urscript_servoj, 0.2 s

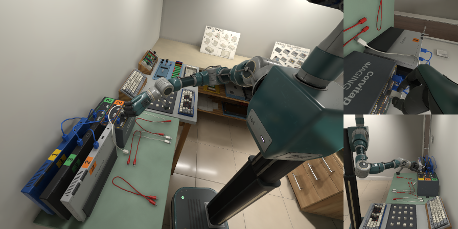R joints 7 58 -23 113 55 -25 -70, 559 -226 184, 84 -15 -51, 17 98 0, 3, tips 17 34 124, 16 59 126, 7 45 62, -10 43 56, -22 42 51. Torso joints 793. Base. Camera 440 329 716, -14 -72 -68, -99 4 16
servoj([0.1175, 1.0106, -0.3967, 1.9685, 0.9611, -0.4298, -1.2287])
rq_move(246)
set_thumb([0.017, 0.034, 0.124])
set_index([0.016, 0.059, 0.126])
set_middle([0.007, 0.045, 0.062])
set_ring([-0.010, 0.043, 0.056])
set_little([-0.022, 0.042, 0.051])
set_torso([0.793])
set_base([0.000, 0.000, 0.0000])

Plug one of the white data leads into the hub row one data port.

servoj([0.1214, 1.0077, -0.4041, 1.9592, 0.9650, -0.4234, -1.2364])
rq_move(255)
set_thumb([0.018, 0.042, 0.122])
set_index([0.017, 0.050, 0.123])
set_middle([0.006, 0.045, 0.062])
set_ring([-0.010, 0.044, 0.056])
set_little([-0.021, 0.042, 0.052])
